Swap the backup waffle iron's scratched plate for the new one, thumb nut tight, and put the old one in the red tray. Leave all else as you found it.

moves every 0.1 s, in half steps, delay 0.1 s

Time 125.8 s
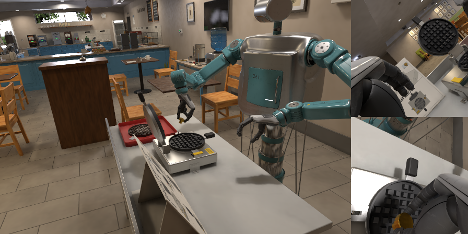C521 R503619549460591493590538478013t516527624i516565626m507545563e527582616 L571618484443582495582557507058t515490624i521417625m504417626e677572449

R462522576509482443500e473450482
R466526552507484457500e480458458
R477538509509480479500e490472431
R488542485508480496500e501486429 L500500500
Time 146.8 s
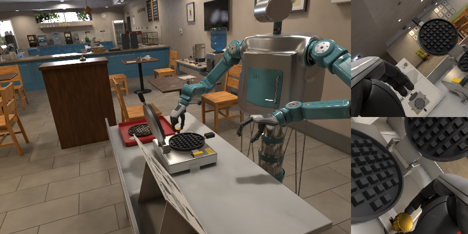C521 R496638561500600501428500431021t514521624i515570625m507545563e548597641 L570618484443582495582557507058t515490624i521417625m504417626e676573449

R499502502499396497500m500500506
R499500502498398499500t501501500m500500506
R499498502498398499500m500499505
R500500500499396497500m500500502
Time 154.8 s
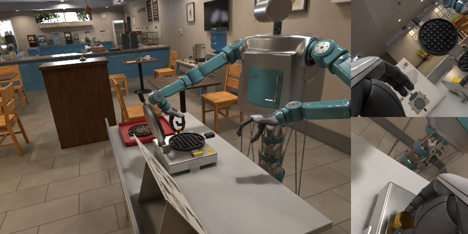C521 R496638561500600500600500499014t515527624i515569625m506543574e524573599 L570618484443582495582557507058t515490624i521417625m504417626e676573449

R500502500500590500500t502514496i502485496m500500497
R499500502500610500500m500500497
R499500502500612500500m500500497e529536623
R499500502500614500500m500500497
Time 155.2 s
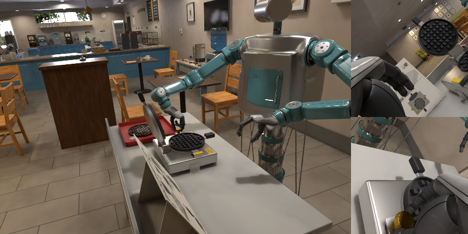C521 R496638561500600501579501439012t515528624i516567625m506544570e526580615 L570618485443582495582557507058t515490624i521417625m504417626e676573449

R499500502497614501500m500500497
R499500502497614501500
R500500500497612501500m500500497e553522576
R500500500497608501500e556534549
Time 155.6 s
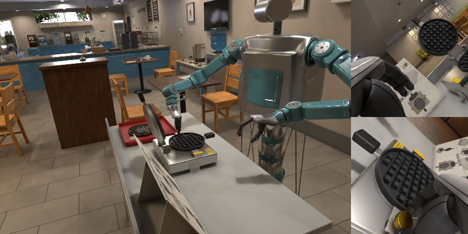C521 R496638562500600501509501400012t515528624i516567625m506544567e534585638 L570618484443582495582557507058t515490624i521417625m504417626e676573449

R500500500499606502500t502514497m500500497
R501500498500606500500
R499500497499610502500e554562469
R498500499499614502500t503514496m500501499
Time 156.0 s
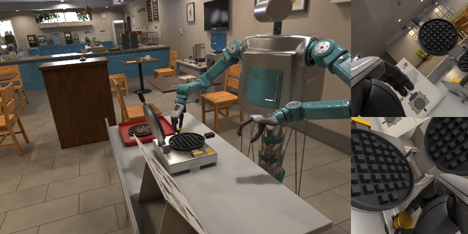C521 R497638562501600501436501423012t514528624i516566625m506544564e545592644 L570618484443582495582557507058t515490624i521417625m504417626e676573449

R498500499499614502500
R498500499500614500500
R497500498502614501500
R497500498502614501500
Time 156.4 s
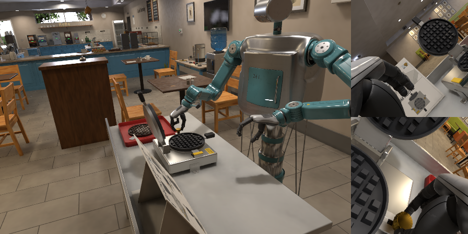C521 R497638562501600499400501497013t515527624i516566625m506544563e556606628 L571618484443582495582557507058t515490624i521417625m504417626e676573449

R499500497502610501500e506504379
R499498497503576499500i501490498
R499498497503532499500
Rt504517495i501489497
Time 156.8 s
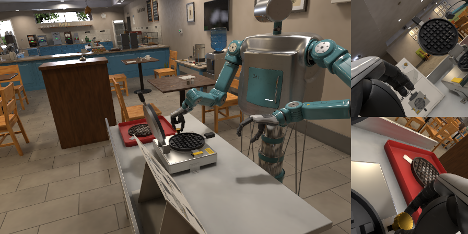C521 R497638562500600499418501558013t514526624i515565625m506545563e559608606 L570618484443582495582557507058t515490624i521417625m504417626e676573449

hold
Rt503514496i501491497
R497500498500494500500t501506499i501496499
R497500498500484500500t500499500i501500500
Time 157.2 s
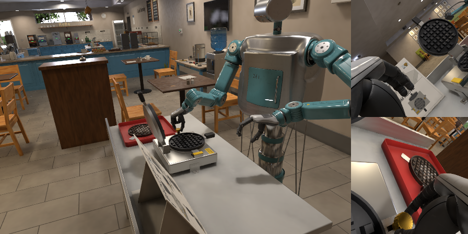C521 R497638562500600499419500558013t514527624i515566625m506545563e559608605 L570618484443582495582557507058t515490624i521417625m504417626e676573449

R498500499501454498500t500499500i500501500
R498500499501420498500t500499500i500502500
R500502500501402498500t500499500i500502500e486490604
R500502500500398500500
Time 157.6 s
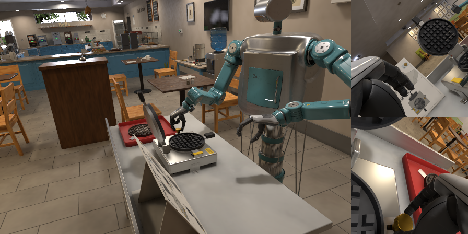C521 R496638562500600500402500522017t514523624i515567625m506545563e559609614 L570618484443582495582557507058t515490624i521417625m504417626e676573449

R501502498500396500500
R501500498501396498500
R503500499499396497500
R502502501499396497500
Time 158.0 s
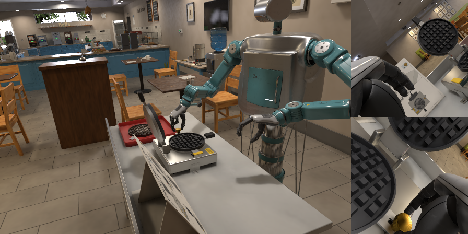C521 R496638561500600501414500449019t514523624i515569625m506545563e553602635 L570618484443582495582557507058t515490624i521417625m504417626e676573449

R499502502498396499500i500501500m500499502
R497500501498396499500m500499506
R497498501499398497500t501500500i500501500
R497498501499398497500i500501500m500500506
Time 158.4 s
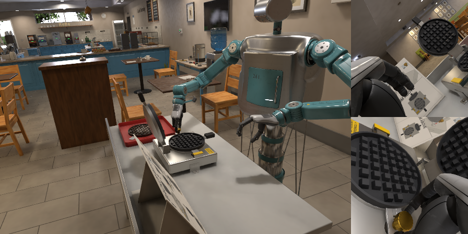C521 R496638562499600501472501404018t514523624i515569625m506543567e542589644 L570618484443582495582557507058t515490624i521417625m504417626e676573449

R500498500497396498500m500500506
R501500498497396498500
R501498498499398497500m500500502
R499498497501398498500m500500501
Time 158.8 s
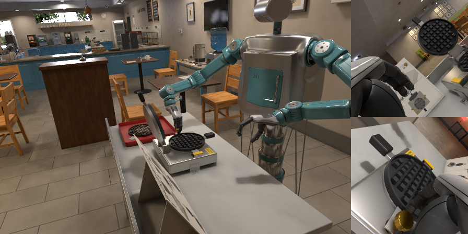C521 R496638562500600500546500411019t515523624i515570625m506543573e533585634 L570618484443582495582557507058t515490624i521417625m504417626e676573449

R499498497500398500500
R500498500502398501500
R500498500502398501500
R500498500502400501500
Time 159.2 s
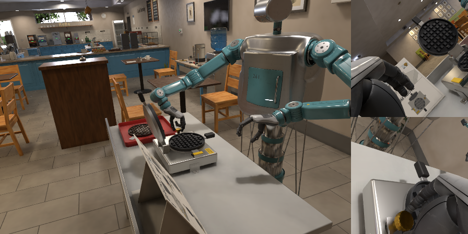C521 R496638561500600499594500466019t515523624i515571625m506543574e526579612 L570618484443582495582557507058t515490624i521417625m504417626e676573449

R500498500503432499500
R499498502504472501500
hold
hold
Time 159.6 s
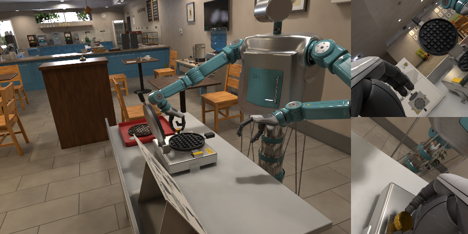C521 R496638562500600500600500506019t515523624i515571625m506543574e525573597 L570618484443582495582557507058t515490624i521417625m504417626e676573449

R500500500500502500500t500501500
R501502498500504500500t500505500i500496500
R500502500500506500500
R500500500500506500500
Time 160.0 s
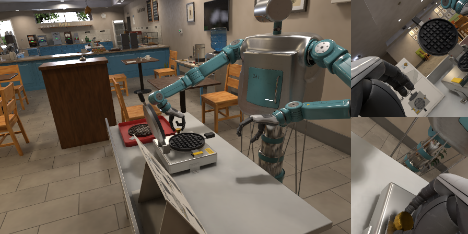C521 R497638561500600500600500504016t515525624i515569625m506543574e525573598 L570618484443582495582557507058t515490624i521417625m504417626e676573449

R497500501500506500500t500499500i499500500
R498500499500514500500t501505499i501494499
R500500500500552500500t501511497i501488497m500500497
R499502502500590500500t501513497i502486497
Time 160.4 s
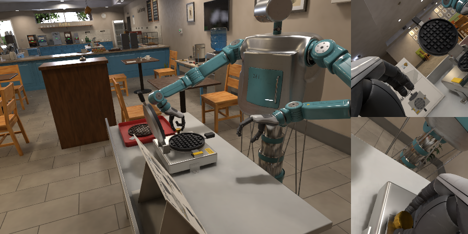C521 R496638561500600500600500493013t515527624i515568625m506543574e525574599 L570618484443582495582557507058t515490624i521417625m504417626e676573449

R499500502500610500500t501513497m500500497
R499500502500614500500t502513496i502486496m500500497
R499500502499614502500m500500497e537532621
R499500502499614502500m500500497
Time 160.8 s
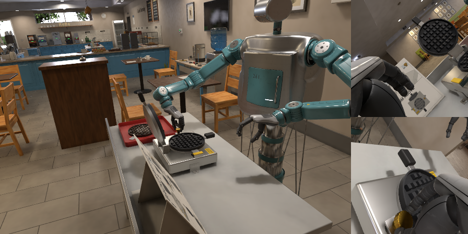C521 R496638561500600501565501424011t514529624i516567625m507543569e528583620 L570618484443582495582557507058t515490624i521417625m504417626e676573449

R499500502497612501500m500500497
R500500500497610501500
R500500500497606501500m500500497e546520557
R500500500497604501500
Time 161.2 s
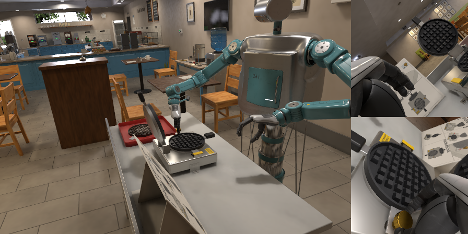C521 R496638562500600501490501401012t515528624i516567625m507543566e537586641 L570618484443582495582557507058t515490624i521417625m504417626e676573449

R501500498500606500500
R501500498500610500500t503514497i501488497m500501498e552562472
R499500497499612502500
R498498499499614502500
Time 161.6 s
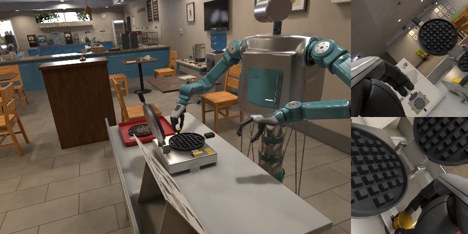C521 R496638562501600500422501437012t514527624i516566625m507544564e547595643 L570618485443582495582557507058t515490624i521417625m504417626e676573449

R498500499500614500500
R498500499502614501500
R499500497502614501500
R499500497502612501500
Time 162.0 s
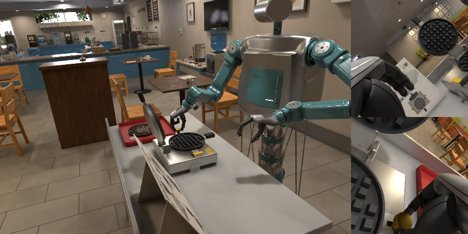C521 R496638562500600499401500515013t515526624i516565625m507544563e557607623 L571618484443582495582557507058t515490624i521417625m504417626e676573449

R499498497503580499500t503517495i501490497m500501500e499496411
R498498496503536499500
hold
Rt505515496
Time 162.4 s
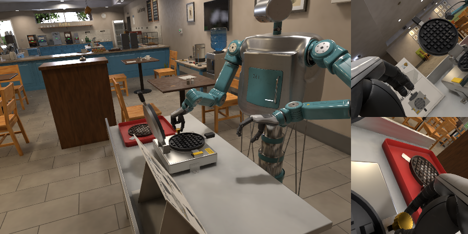C521 R497638562500600499419500559013t514527624i515565625m507545563e558608605 L570618484443582495582557507058t515490624i521417625m504417626e676573449

R500500500500500500500
hold
hold
hold
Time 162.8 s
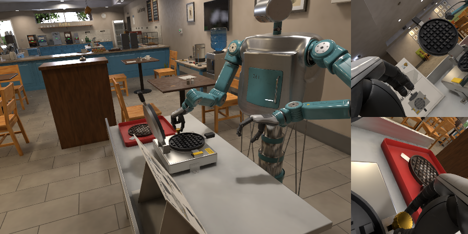C521 R497638562499600499419500559013t515527624i515566625m507545563e559608605 L570618484443582495582557507058t515490624i521417625m504417626e676573449

hold
R500500500500500500500
hold
hold
hold
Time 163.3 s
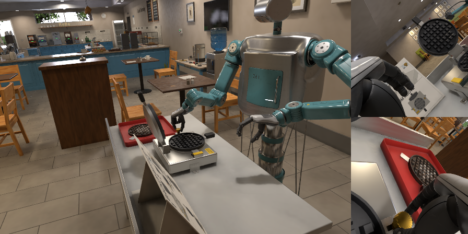C521 R497638562499600499420500560013t516527624i515566625m507545563e559609606 L570618484443582495582557507058t515490624i521417625m504417626e676573449

R497500498501492498500t501510498i501494499
R495498497501478498500t500502500i500499500
R495498497503446499500t500499500i500501500
R497500498503414499500t500499500i500501500
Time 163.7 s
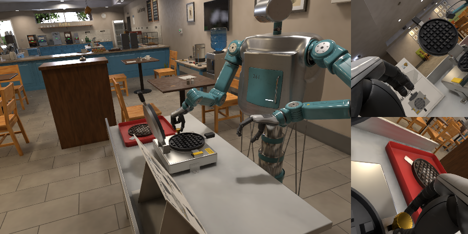C521 R496638562499600499413500550015t516525625i515566625m507545563e559609607 L571618484443582495582557507058t515490624i521417625m504417626e676573449

R500502500501398498500t500499500i500502500
R502502501501396498500t499500499e476474612
R500502500501396498500
R501502498499396497500
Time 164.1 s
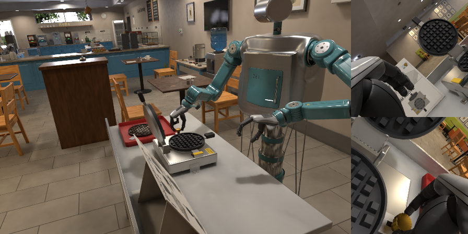C521 R496638562499600500402499481019t516523625i515568625m507545563e556606627 L570618484443582495582557507058t515490624i521417625m504417626e676573449

R503500499499396497500
R502500501499396497500
R499500502498396499500m500500501
R499500502498396499500i500501500m500499504
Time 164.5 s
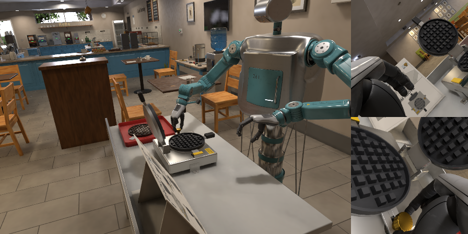C521 R496638562500600501442501419018t516523624i515568625m507545563e547595643 L570618484443582495582557507058t515490624i521417625m504417626e676573449

R499500502499396497500m500500506
R498500499499398497500i500501500m500500506
R499498497497398498500m500500502
R501498498497396498500m500500502
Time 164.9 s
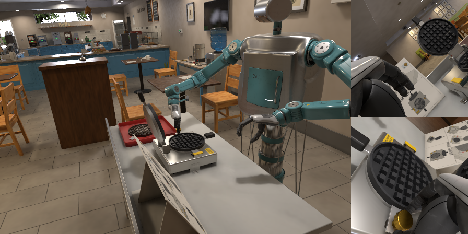C521 R496638562500600501513501401019t516523624i515570625m507545569e536586641 L570618484443582495582557507058t515490624i521417625m504417626e676573449

R500498500499396497500
R500498500501398498500m500500502
R501498498502398501500m500500502
R500500500502398501500
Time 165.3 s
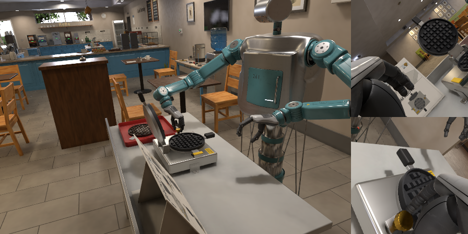C521 R496638562500600499578499437019t516523624i515570625m507544570e528582622 L570618484443582495582557507058t515490624i521417625m504417626e676573449

R500498500503398499500m500500502
R500498500503406499500
R500498500502440501500
Rm500500502
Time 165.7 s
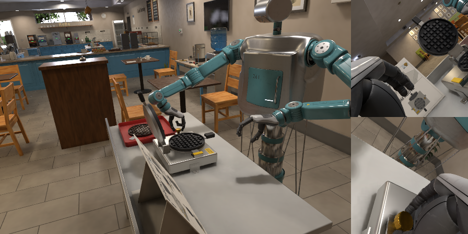C521 R496638561501600499600499501019t516523624i515570625m507544572e524575600 L570618484443582495582557507058t515490624i521417625m504417626e676573449

R499500502502496501500
hold
Rm499499501
Rt499501500i500497500
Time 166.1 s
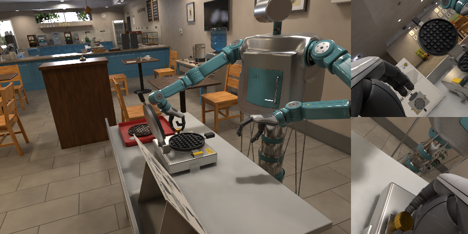C521 R496638561500600500600500506019t516523624i515570625m507544574e525574598 L570618484443582495582557507058t515490624i521417625m504417626e676573449

R499500502500502500500t499503500i500495500
R499500502500504500500i500498500
R500500500500504500500t500503501i500501500
R500500500500506500500t500503501i500501500
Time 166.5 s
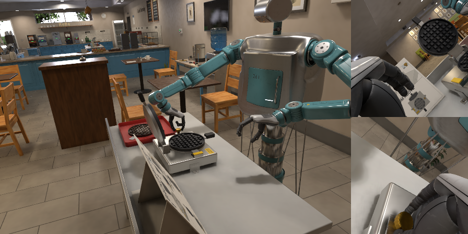C521 R496638562500600500600500504015t515526624i515569626m506543574e524574598 L570618484443582495582557507058t515490624i521417625m504417626e676573449

R500500500500508500500t500503501
R500500500500516500500t500501500i500498500
R500502500500550500500t501506498i501493498m500500499
R500502500500590500500t501512497i501487497m500500497
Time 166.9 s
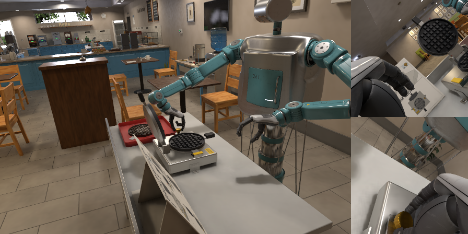C521 R496638561500600500600500493014t515527625i515570626m506543574e524574600 L570618484443582495582557507058t515490624i521417625m504417626e676573449

R499500502500610500500t502516495i502484496
R499500502500614500500m501500497
R499500502500614500500i502485496m501500497e537530618
R500500500498612499500m500500497
